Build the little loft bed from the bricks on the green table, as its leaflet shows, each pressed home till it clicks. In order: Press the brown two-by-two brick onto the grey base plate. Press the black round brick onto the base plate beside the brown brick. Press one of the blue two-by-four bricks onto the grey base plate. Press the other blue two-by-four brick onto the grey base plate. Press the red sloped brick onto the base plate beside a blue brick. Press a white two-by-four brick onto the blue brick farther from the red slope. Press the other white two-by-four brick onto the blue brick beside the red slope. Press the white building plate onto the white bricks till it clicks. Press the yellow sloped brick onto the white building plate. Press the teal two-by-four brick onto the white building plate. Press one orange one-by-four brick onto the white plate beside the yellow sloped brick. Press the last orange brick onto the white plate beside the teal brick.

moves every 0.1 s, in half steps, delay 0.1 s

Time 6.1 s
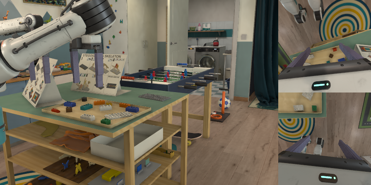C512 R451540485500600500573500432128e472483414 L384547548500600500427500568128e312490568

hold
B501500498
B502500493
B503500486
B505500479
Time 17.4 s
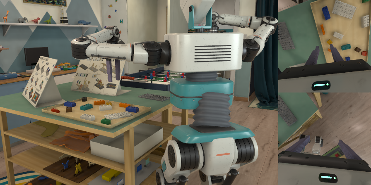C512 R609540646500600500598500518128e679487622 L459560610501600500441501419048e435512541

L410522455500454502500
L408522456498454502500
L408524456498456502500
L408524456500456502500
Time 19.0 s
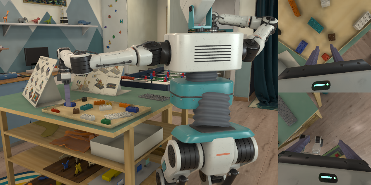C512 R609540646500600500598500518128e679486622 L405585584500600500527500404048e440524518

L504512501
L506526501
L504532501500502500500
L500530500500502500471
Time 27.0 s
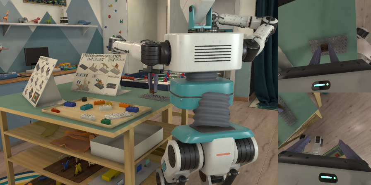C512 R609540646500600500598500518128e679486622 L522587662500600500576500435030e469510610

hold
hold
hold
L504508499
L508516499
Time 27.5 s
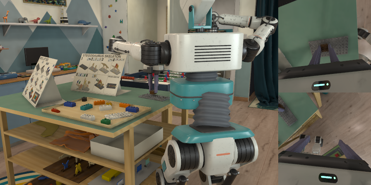C512 R609540646500600500598500518128e679486622 L522588663500600500576500435030e470510610

L506516499
L502512500
hold
hold
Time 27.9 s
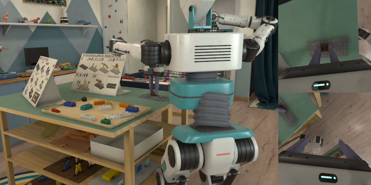C512 R609540646500600500598500518128e679486622 L523590662500600500576500435030e470511610

hold
L498502498
L498500498
hold
L500502500
L500504500
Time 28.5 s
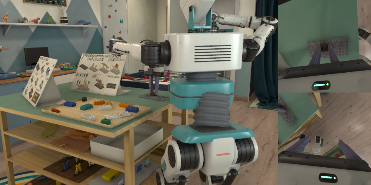C512 R609540646500600500598500518128e679487622 L523590662500600500576500435030e470511610

L500506500
L500514500
L500522500
L500528500
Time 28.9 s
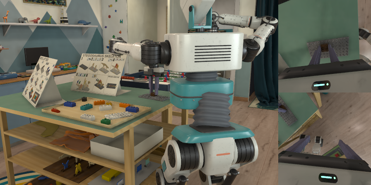C512 R609540646500600500598500518128e679486622 L523591662500600500576500435030e470512610

L500534500
hold
L500536500
hold
hold
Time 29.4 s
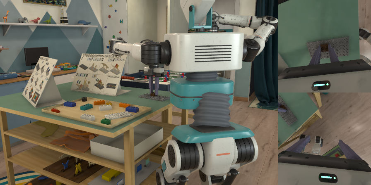C512 R609540646500600500598500518128e679487622 L523591662500600500576500435030e470512610

L500518500
L498506500500500500512
L500502500
hold
hold
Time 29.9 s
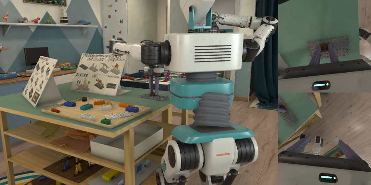C512 R609540646500600500598500517128e679487622 L523591662500600500576500435030e470512610

hold
L500500500
hold
hold
L500484500
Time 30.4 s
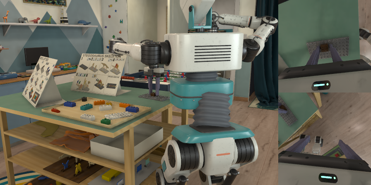C512 R609540646500600500598500518128e679486622 L523591662500600500576500435042e470512610

L496468499500500500506
L473454494
L448448490500498500500
L421462484500496500500
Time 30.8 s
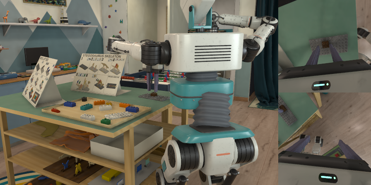C512 R609540646500600500598500518128e679486622 L519584661500600501576501435048e468509609

L402482479498494500500
L391496477498494500500
L391498477500494500500e446498440
L393500476500494500500e452496439
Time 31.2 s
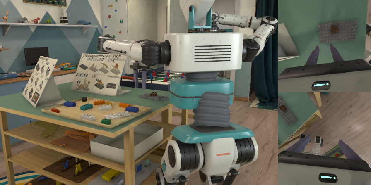C512 R609540646500600500598500518128e679486622 L495580657500600500579500439048e453508594

L393500478500494500500
L391502479498492500500
L391500477498492500500
L393500476500494502500
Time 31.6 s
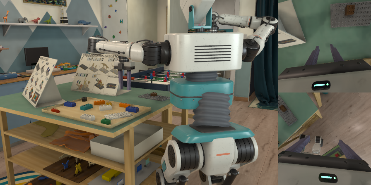C512 R609540646500600500598500518128e679487622 L471580652501600500582499443048e444509582

L393500476500494502500
L391500479500494500500
L391500479500494500500
L393500476498494502500
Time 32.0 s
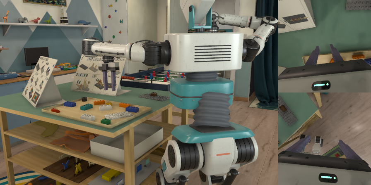C512 R609540646500600500598500518128e679487622 L448580647501600501585499447048e440511572

L393502476498494502500e493500481
L393504478500494502500e495496483
L395506478500494502500
L410512480500494500500
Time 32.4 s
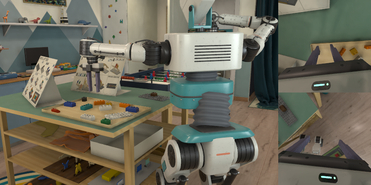C512 R609540646500600500598500518128e679487622 L424580642500600500587500451048e439511569

L431518487
L458522492
L479520497
L492512499
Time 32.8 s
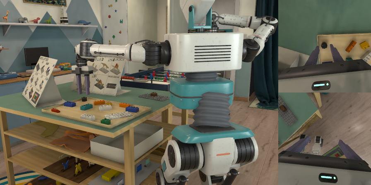C512 R609540646500600500598500518128e679487622 L414585640501600500588499452048e439513570

hold
hold
hold
L502508502
L504516501
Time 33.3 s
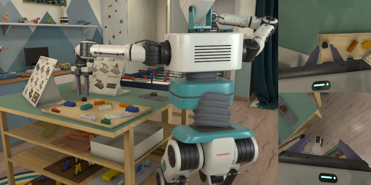C512 R609540646500600500598500518128e679487622 L414585640500600500588500452048e439513570

L502520502
L500520502
L500516500
L500510500
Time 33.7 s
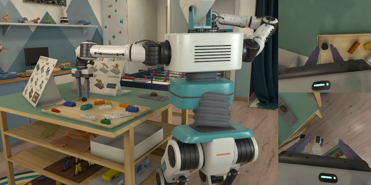C512 R609540646500600500598500518128e679487622 L414590640500600500588500452048e439514570

L500504500
L500502502
L500500500500500502471
L500500500
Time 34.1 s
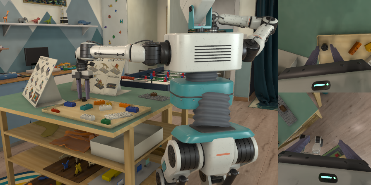C512 R609540646500600500598500518128e679487622 L414591641500600500588500452048e439515570

L500500500
hold
hold
hold
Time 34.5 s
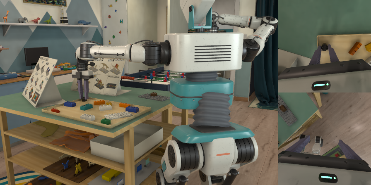C512 R609540646500600500598500518128e679487622 L414591641500600500588500452029e439515570

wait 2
L500486500
L502470500
L512452502
L529442504500502498500
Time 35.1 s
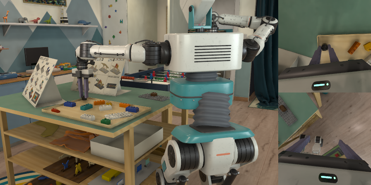C512 R609540646500600500598500518128e679487622 L415586641500600500588501452029e439513569

L560452507500504498500
L587470511498504500500
L599488515498506500500
L603496514500506498500
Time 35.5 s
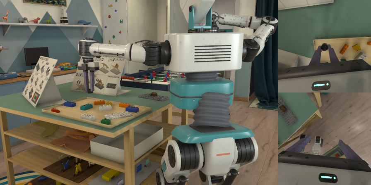C512 R609540646500600500598500518128e679487622 L429577642499600500586501449029e438511568

L605500514500506498500e504492514
L605500514500508498500e507490519
L605500514500508498500e510488525
L603502512500506498500
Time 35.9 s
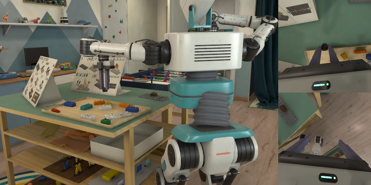C512 R609540646500600500598500518128e679487622 L452577645499600500583500445029e440509572

L603500514500506498500
L603502514500506500500
L603500514500506500500
L603498514500506498500
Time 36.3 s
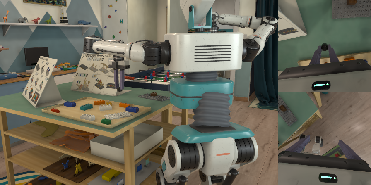C512 R609540646500600500598500518128e679486622 L472577648499600500581500442029e443508578

L603500514500508498500
L603502514500508500500e537490555
L603504514502506500500e539490553
L599506513502506498500e545494556
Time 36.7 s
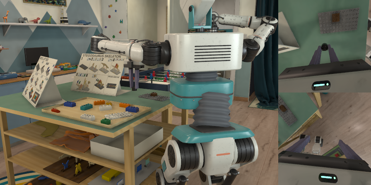C512 R609540646500600500598500518128e679486622 L497577651499600500578501437029e452506593

L582514509
L564520508
L537520506
L517518503
